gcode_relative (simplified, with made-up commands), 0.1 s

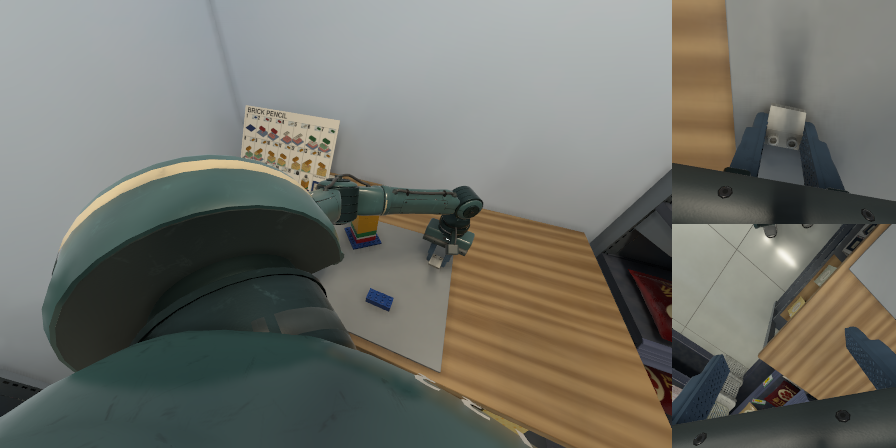R 346 -102 388, 0 0 -100, 0 100 0, 110. L 540 298 25, -1 0 -100, -44 90 0, 30. Base. Head 60 43. Camera 70 72 573, 36 63 -69, 87 -50 0

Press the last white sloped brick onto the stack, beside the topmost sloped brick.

T2 G91 G1 X-0.4 Y1.4 Z12.0 A0.0 B0.0 C0.0 S0.4
